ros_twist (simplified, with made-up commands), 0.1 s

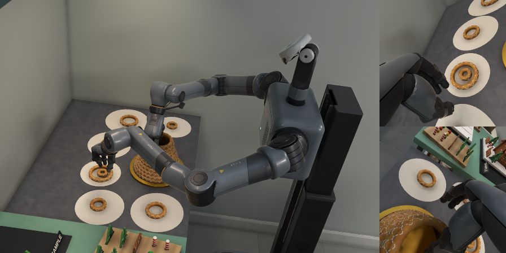R 526 -64 166, -3 -15 -99, 17 97 -15, 86, tips 17 -4 123, 28 99 125, 6 99 125, -13 40 66. L 699 67 138, -1 1 -100, -70 71 1, 25, tips 17 -26 123, 25 -68 125, 6 -67 124, -13 -40 66. Base. Camera 385 1317 1233, 1 -82 -57, -99 -9 11

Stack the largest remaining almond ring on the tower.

right_twist: {linear: {x: 0.000, y: 0.000, z: 0.000}, angular: {x: 0.00, y: 0.00, z: 0.00}}
right_gripper: {position: 0.094}
right_thumb: {thumb_x: 0.000, thumb_y: -0.011, thumb_z: 0.000}
right_index: {index_x: 0.000, index_y: 0.000, index_z: 0.000}
right_middle: {middle_x: 0.000, middle_y: 0.000, middle_z: 0.000}
right_ring: {ring_x: 0.000, ring_y: 0.000, ring_z: 0.000}
left_twist: {linear: {x: 0.000, y: 0.000, z: 0.000}, angular: {x: 0.00, y: 0.00, z: 0.00}}
left_gripper: {position: 0.026}
left_thumb: {thumb_x: 0.000, thumb_y: 0.000, thumb_z: 0.000}
left_index: {index_x: 0.000, index_y: 0.000, index_z: 0.000}
left_middle: {middle_x: 0.000, middle_y: 0.000, middle_z: 0.000}
left_ring: {ring_x: 0.000, ring_y: 0.000, ring_z: 0.000}
cmd_vel: {linear: {x: 0.000, y: 0.000}, angular: {z: 0.00}}
